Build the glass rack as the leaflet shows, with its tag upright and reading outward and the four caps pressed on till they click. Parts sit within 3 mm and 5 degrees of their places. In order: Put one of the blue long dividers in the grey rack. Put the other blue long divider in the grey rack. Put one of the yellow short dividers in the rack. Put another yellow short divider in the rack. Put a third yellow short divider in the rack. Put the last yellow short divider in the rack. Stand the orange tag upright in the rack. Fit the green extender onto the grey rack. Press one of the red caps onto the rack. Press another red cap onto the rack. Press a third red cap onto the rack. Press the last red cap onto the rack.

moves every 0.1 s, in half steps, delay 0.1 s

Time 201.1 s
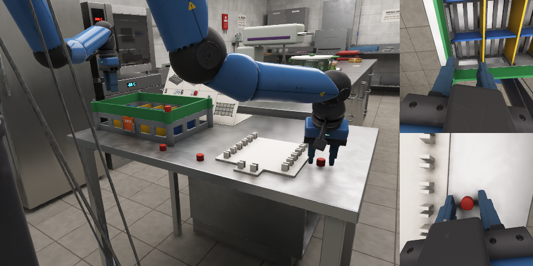C518 R577581422514592537594500466040e498506371 L406544535500600499564499423040e391502459

hold
hold
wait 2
R498498499500502500460
hold
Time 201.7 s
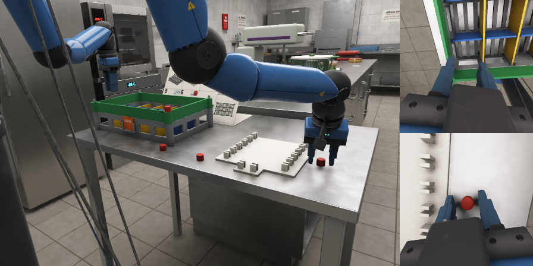C518 R577581422514592537594500466040e497506371 L406544535500600499564499423040e391502459

hold
hold
hold
hold
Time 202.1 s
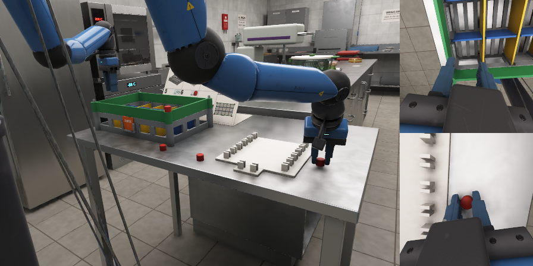C518 R577581421514592537594500465021e497506371 L406544535500600499564499423040e391502459

R499488502
R497466503
R488452516501498498500
R473450540
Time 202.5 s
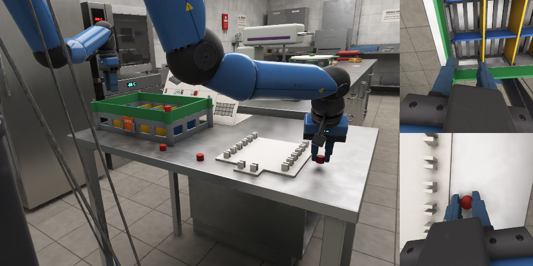C518 R577576422514592537594500465021e495507371 L406544535500600499564499423040e391502459

R457454566500496500500
R444458584499494502500
R436460593502494501500
R434464596502494501500
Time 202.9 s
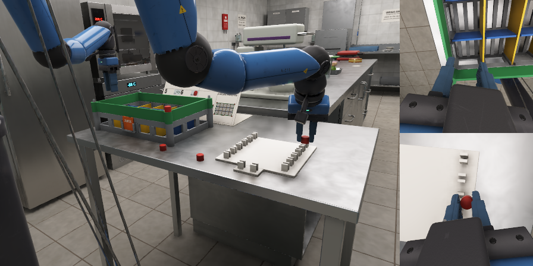C518 R566566437513592537595499468021e490507373 L406544535500600499564499423040e391502459

R432468597502492501500
R434472596502492501500
R434472596502492501500
R434472599500490500500
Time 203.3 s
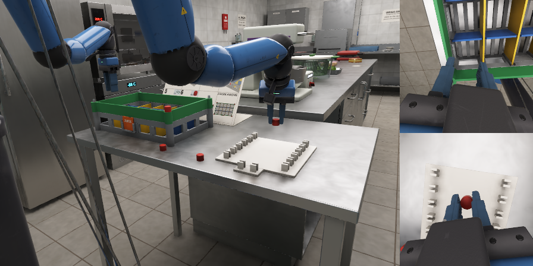C518 R551560458511592538596500473021e489507379 L406544535500600499564499423040e391502459

R432474597500490500500
R432476597502490501500
R432476597502490501500
R434474599500492500500
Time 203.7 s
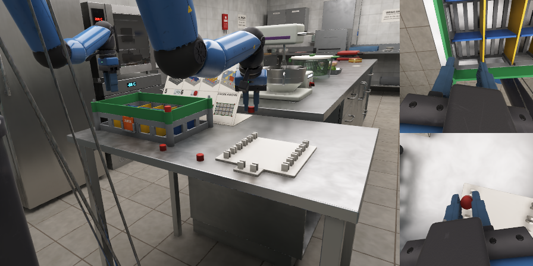C518 R536554480508592539598500480021e489504390 L406544535500600499564499423040e391502459

R432474597500492500500
R432476597502492501500
R432476597502492501500
R432476597500492500500
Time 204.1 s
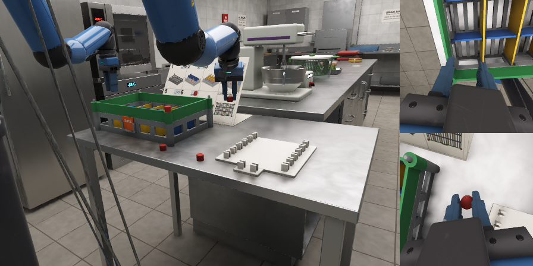C518 R520549501506592539599500486021e489497406 L406544535500600499564499423040e391502459

R437480591500494500500
R444486581
R460490556503498500500
R483494523
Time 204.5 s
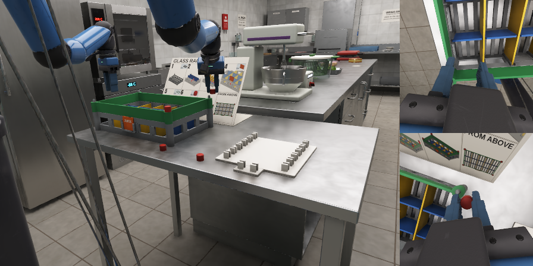C518 R507545520504592540599500490021e486488420 L406544535500600499564499423040e391502459

hold
R503498497
hold
hold
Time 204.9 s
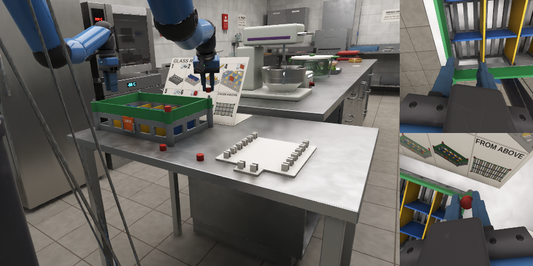C518 R506545522504591540600500490021e486488420 L406544535500600499564499423040e391502459

hold
R502500501
hold
hold
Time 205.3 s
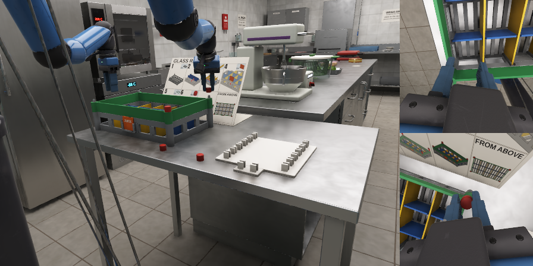C518 R506545522504591540600500490021e486487420 L406544535500600499564499423040e391502459

hold
R498512499497498500500
R498522499
R498524499
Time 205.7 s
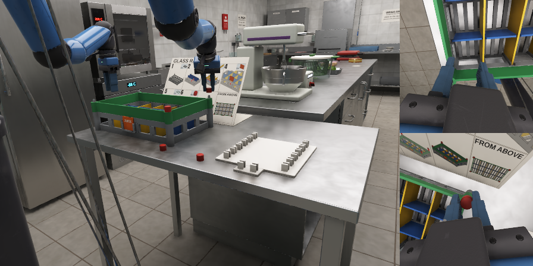C518 R506547522504592539600500491021e486487421 L406544535500600499564499423040e391502459

R500522497
R500522497
R500520500
hold
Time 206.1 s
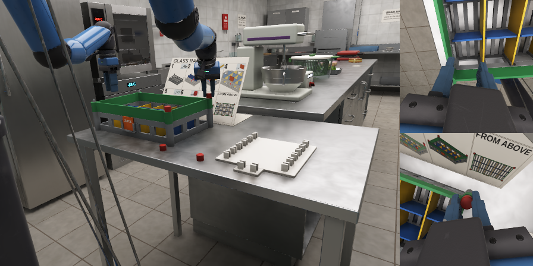C518 R506551522504592540600500491021e486486421 L406544535500600499564499423040e391502459

R498514499
hold
hold
R498504499
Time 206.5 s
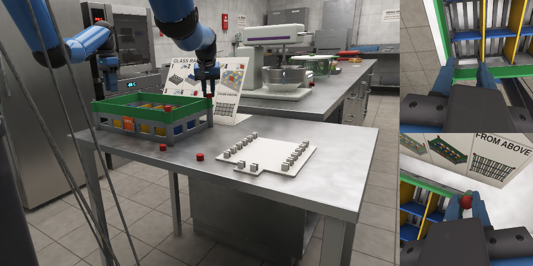C518 R506551522504592540600499491021e486486421 L406544535500600499564499423040e391502459

R498496499
R498494499
hold
hold
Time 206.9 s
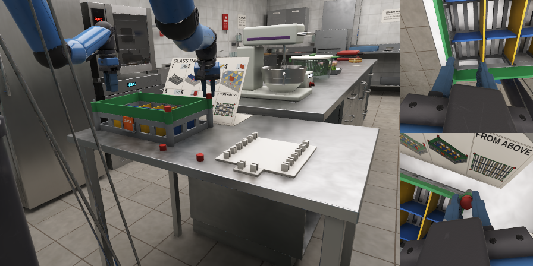C518 R506551522504592539600500491021e486487421 L406544536500600499564499423040e391502459

hold
R500494500500500500519
hold
hold
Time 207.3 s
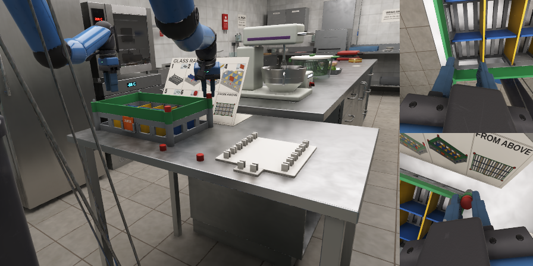C518 R506551521504592539600500491021e486486421 L406544535500600499564499423040e391502459

hold
hold
hold
R500498497 L505500494
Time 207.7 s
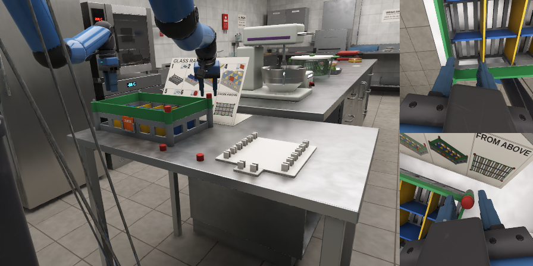C518 R506550522504592539600500491040e486486421 L406544535500600499564499423040e391502459

R500478497 L526500467503500497500
R504460495 L549498437505500494500
R520464477497500500500 L563498414507500492500
R538478453493500502500 L571498405509500489500
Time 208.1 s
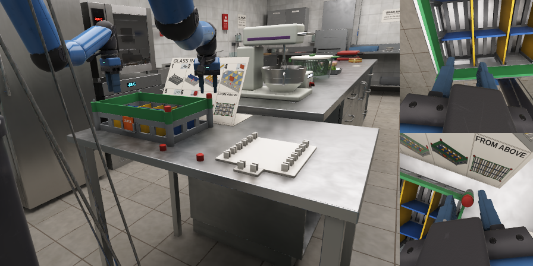C518 R507545521504592539600500491040e487488419 L414544526503600502564500423040e392506448

R558492429487500502500 L576498402509500487500
R575504409483500501500 L576498402510498485500
R582512402479500503500 L576498405510498485500
R582516399476500503500 L576498405512500484500
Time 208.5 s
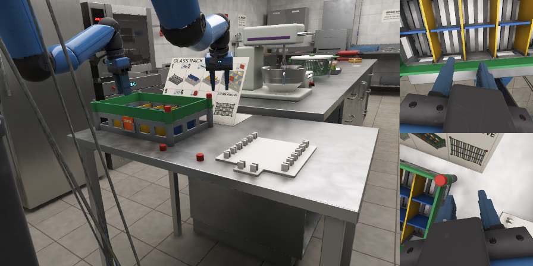C518 R521544504503596529600500491040e493493411 L430544505512599510565500424040e388510429

R580518400475500502500 L575500406512500484500
R582518399475500502500 L575502404512500484500
R582518399475500502500 L576504405510500485500
R580518400477500502500 L576508405510500485500
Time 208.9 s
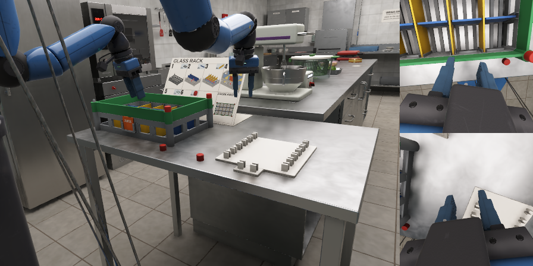C518 R539548482501599512600500491040e500494406 L447544484523595519565500424040e379509418

R573516412483500501500 L574514408509502487500
R560514427486500501500 L569522414506502490500
R535508459 L550530435504500493500
R512502486 L531542461
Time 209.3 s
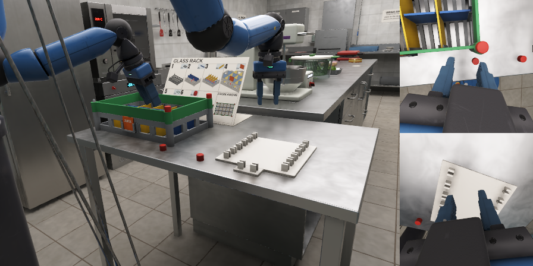C518 R554551465500600500600500491040e505494402 L463548465530592525564500423040e373509418

L514566483500500497500
L504590495
L500598500
L500588500
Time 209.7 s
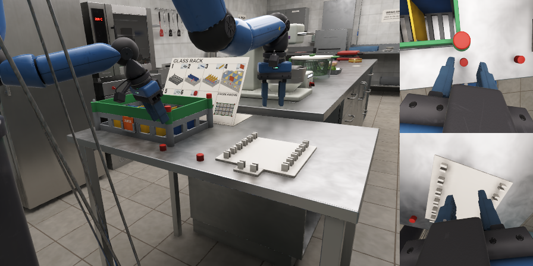C518 R554551464500600499600500491040e505494402 L465564461531591526565500424040e372509419

L500554500
hold
hold
hold
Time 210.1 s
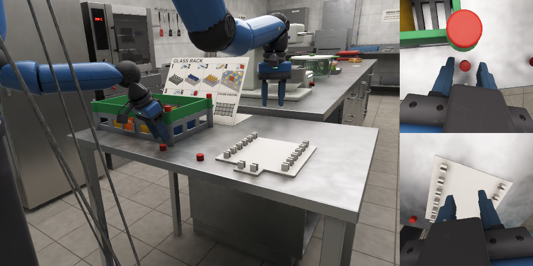C518 R554551464500600499600500491040e505494402 L466573461531591526565500424040e373509419

hold
L500500500
L500510500
L503526500500502500500
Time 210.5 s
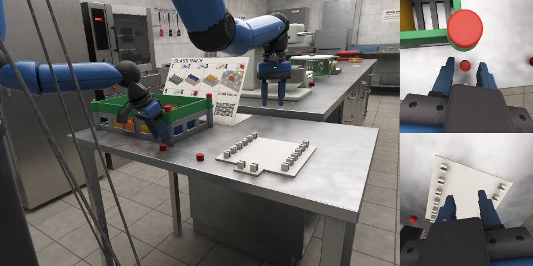C518 R554551464500600499600500491040e505494402 L466574461531591526564499424040e373509419

L503534500
L502532501
L499522502
hold
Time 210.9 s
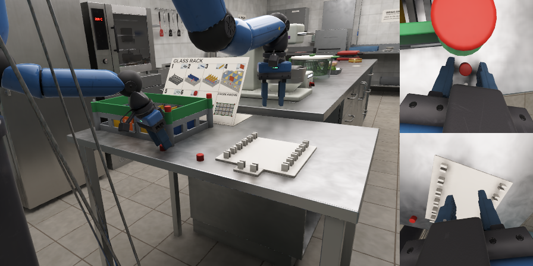C518 R554551464500600499600500491040e505494402 L466581462532591526564499423040e374509419

hold
hold
hold
L501500498502500501460
hold
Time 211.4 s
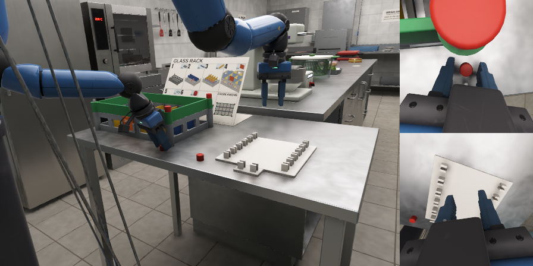C518 R554551464500600499600500491040e505494402 L466581462531591526564500423040e374509419

L500500500500500500500
hold
hold
hold
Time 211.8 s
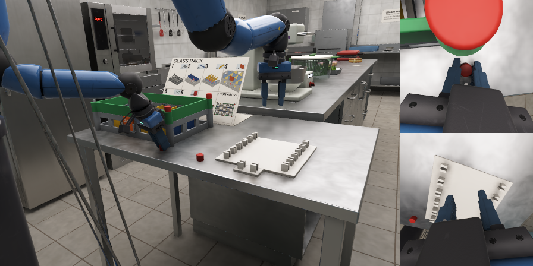C518 R554551464500600499600500491040e505494402 L466581462531591526564500423021e375509419

L500494500
L500470500
L500440500
L500410500
L500392500
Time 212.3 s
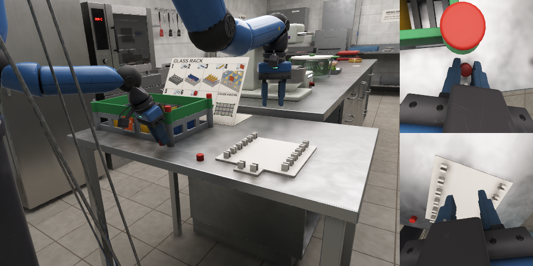C518 R554551464500600499600500491040e505494402 L466572462531591526564500423021e373509419

L499396502
L495414506
L479440521500498500500
L456462542500496500500
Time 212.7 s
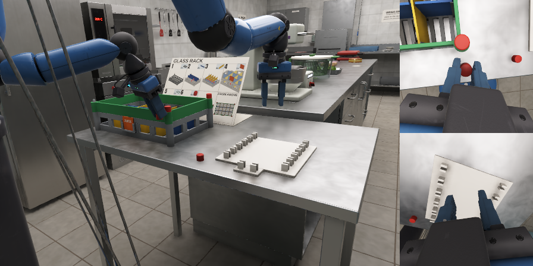C518 R554551464500600499600500491040e505494402 L465551463532591526564500423021e372509418

L431476562500494500500
L415484577502492501500
L407488584502490501500
L406492585502490501500
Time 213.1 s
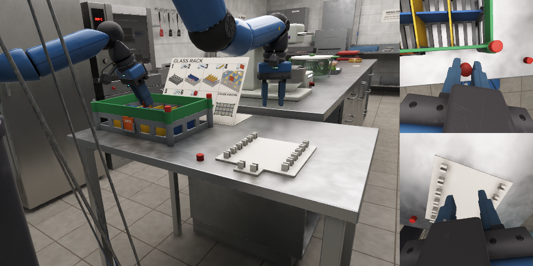C518 R554551464500600499600500491040e505494402 L449546477530591527567499426021e371508410

L406496585502488501500
L406498585502488501500
L406500588502488501500
L406500588500488503500
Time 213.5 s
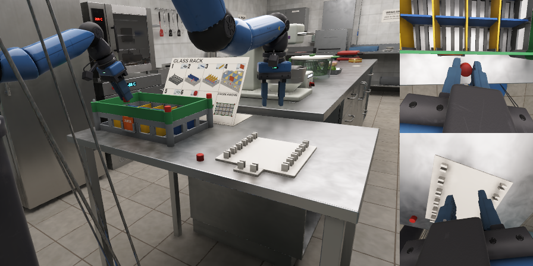C518 R554551464500600499600500491040e505494402 L428545495529591529573499432021e378508408

L405500587500488503500
L405500587502488501500
L405500587502488501500
L406500585500490503500
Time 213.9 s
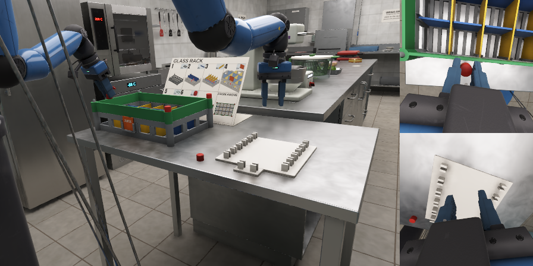C518 R554551464500600499600500491040e505494402 L407545514526591532579499438021e384510419

L415500577500492503500
L428500565
L459500539502496501500
L487500512
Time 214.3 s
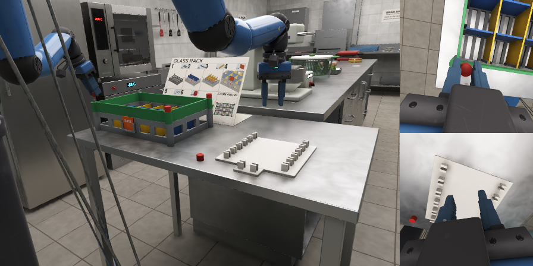C518 R554551464500600499600500491040e505494402 L390545529524591533581500442021e383509432

hold
hold
hold
L500510503498500499500
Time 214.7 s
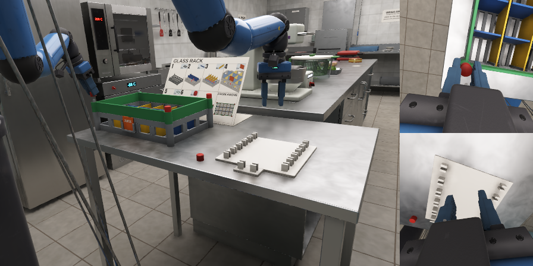C518 R554551464500600499600500491040e505494402 L389545529523591534582501443021e383509432

L500522503
L500526503
L500524500
L500520497
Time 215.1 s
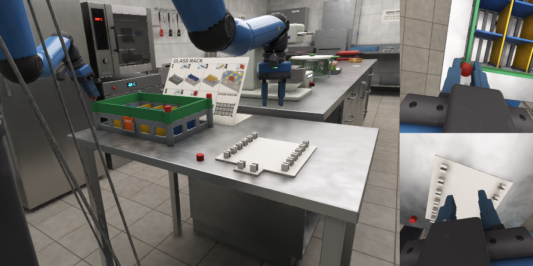C518 R554551464500600499600500491040e505494402 L389549529524591533582499443021e383509431

L500520500
L500516500
hold
hold
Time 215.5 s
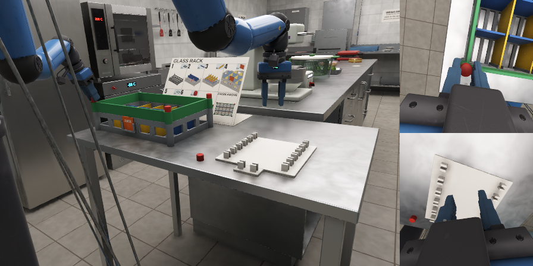C518 R554551464500600500600500491040e505494402 L389551529524591534582500443021e383509431

L502504501
L502496501
L503494500
hold
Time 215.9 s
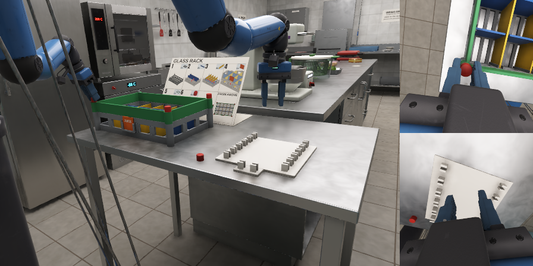C518 R554551464500600499600500491040e505494402 L389551529523591533582500443021e383510431

hold
hold
L500494500500502500519
hold
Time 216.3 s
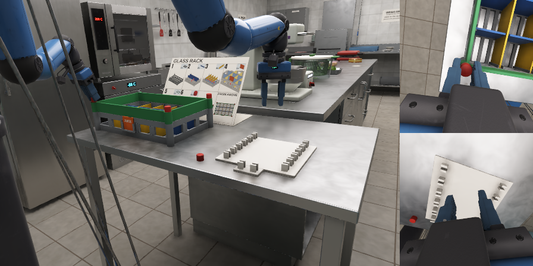C518 R554551464500600499600500491040e505494402 L389551529523591533582500443021e383509431

hold
L501498498
L501496498
L501476498
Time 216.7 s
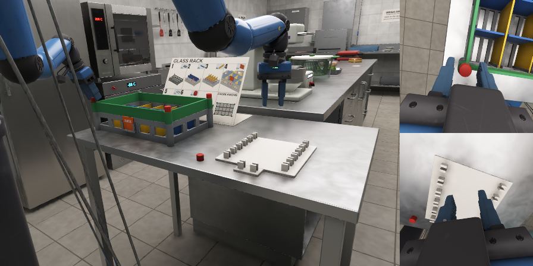C518 R554551464500600499600500491040e505494402 L389550529524591533581500442040e383509432

L504456495
L520456483500502500500
L540466466498504499500
L565476443498510499500
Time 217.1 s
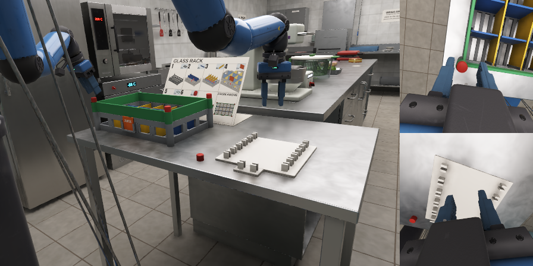C518 R554551464500600499600500491040e505494402 L393542527524591533581500441040e384510430

L586484424500514500500
L594492415500518500500
L595498413500520500500
L597502415498522499500
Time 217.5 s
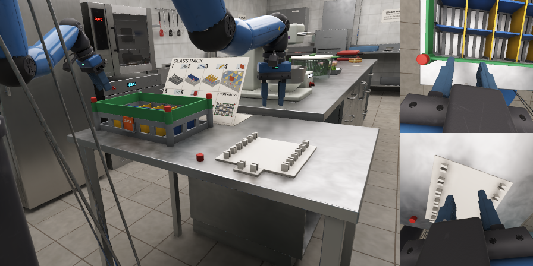C518 R554551464500600499600500491040e505494402 L411539511527592530574500433040e383510416

L597504417500524497500
L597508417500524497500
L597508415498524499500
L597508415498526499500
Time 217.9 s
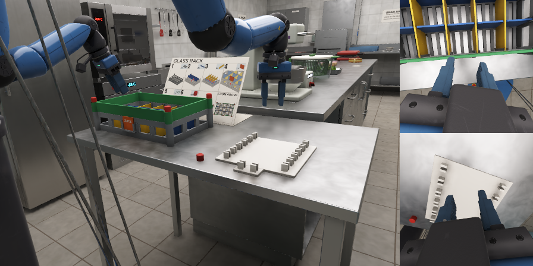C518 R554551464500600499600500491040e505494402 L433540492532592525561500421040e377509411

L597510415498526499500
L597512415498526499500
L596512416498526499500
L597516415498526499500
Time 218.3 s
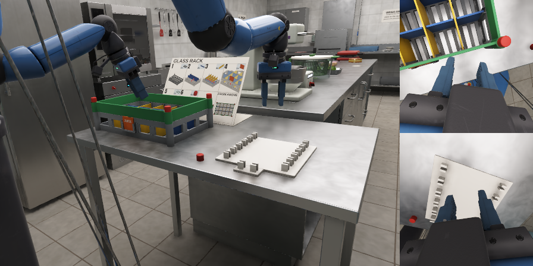C518 R554551464500600499600500491040e505494402 L454542474535592518545500411040e374509415

L597520415498524499500
L596526416498522499500
L593534419498522499500
L592544421498520499500
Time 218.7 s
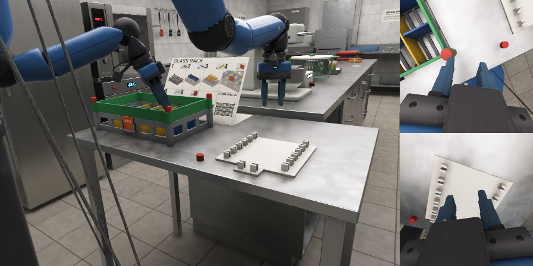C518 R554551464500600499600500491040e505494402 L475547456538592512529500404040e381510422

L586554424498516499500
L573568436498512499500
L557578449498508499500
L537582466500506497500
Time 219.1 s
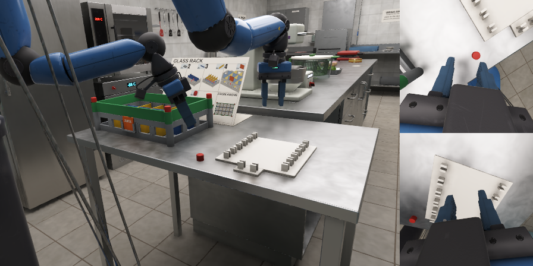C518 R554551464500600499600500491040e505494402 L493561441539592507519500402040e392509424

L520576483
L508548494
hold
hold
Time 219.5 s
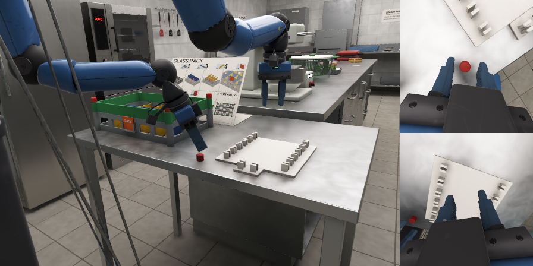C518 R554551464500600499600500491040e505494402 L497574438540592507517500401040e395509424

L500500500
L500504500
L500518500
L500532500
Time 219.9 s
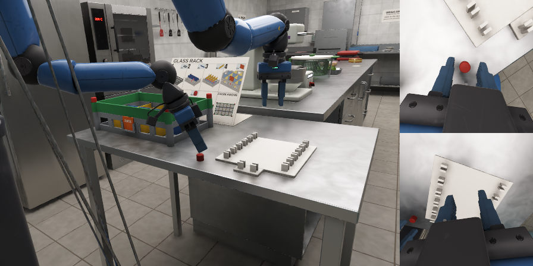C518 R554551464500600499600500491040e505494402 L497574438540591507517500401040e395509424

L500532500
L498526499
L498514499
hold
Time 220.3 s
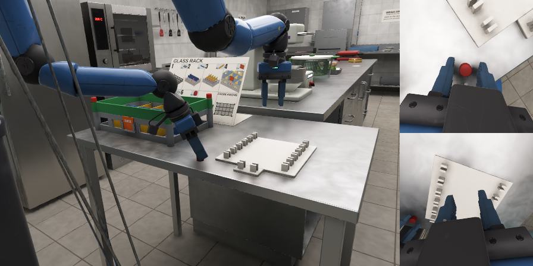C518 R554551464500600499600500491040e505494402 L497581438540591507517500401040e396509424

L500500500
hold
L500500500500500500460
hold
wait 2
